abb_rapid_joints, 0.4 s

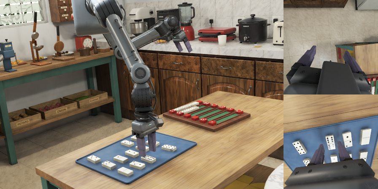R joints 21 90 -91 63 -22 25 -46, 128 -772 867, 1 0 -100, -80 -60 0, 44. L joints 18 8 -11 104 19 -97 12, 580 255 1057, 41 7 -91, 33 -94 7, 94. Torso joints 720. Base. Camera -57 -2026 1434, 14 95 -27, 98 -17 -8
T_ROB_R: MoveAbsJ [20.9,89.7,-91.1,63.1,-21.6,25.0,-46.2], vmax, fine, tool0;
T_ROB_R: g_MoveTo 43.9;
T_ROB_L: MoveAbsJ [18.1,7.9,-10.7,103.7,19.3,-97.2,11.9], vmax, fine, tool0;
T_ROB_L: g_MoveTo 94.0;
Set_torso [719.7];
Set_base [0.0,0.0,0.0];

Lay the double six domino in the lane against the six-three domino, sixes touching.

T_ROB_R: MoveAbsJ [20.7,89.5,-91.3,62.7,-21.3,25.3,-45.6], vmax, fine, tool0;
Set_base [-0.1,-0.1,0.0];
